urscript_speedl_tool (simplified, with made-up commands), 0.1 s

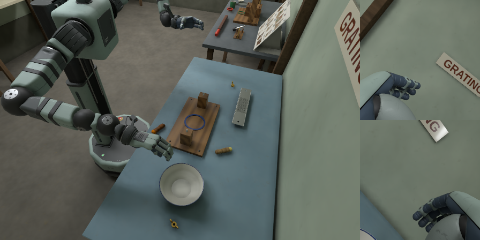R -43 561 345, 57 80 -22, 75 -61 -28, 35, tips 13 15 104, 18 63 105, 3 63 105, -10 64 102. L 60 400 941, 16 -7 -98, -98 12 -17, 81, tips 13 10 103, 18 -89 104, 3 -89 105, -11 -90 102. Base. Camera 751, 1 75 66, 100 -1 0

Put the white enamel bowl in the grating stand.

right: speedl(in_tool([0.024, -0.050, -0.026, 0.00, 0.00, 0.00]), a=5)
right: rq_move(146)
right: set_thumb([0.000, 0.000, 0.000])
right: set_index([0.000, 0.000, 0.000])
right: set_middle([0.000, 0.000, 0.000])
right: set_ring([0.000, 0.000, 0.000])
left: speedl(in_tool([0.000, 0.000, 0.000, 0.00, 0.00, 0.00]), a=5)
left: rq_move(0)
left: set_thumb([0.000, 0.000, 0.000])
left: set_index([0.000, 0.000, 0.000])
left: set_middle([0.000, 0.000, 0.000])
left: set_ring([0.000, 0.000, 0.000])
set_base([0.000, 0.000, 0.00])
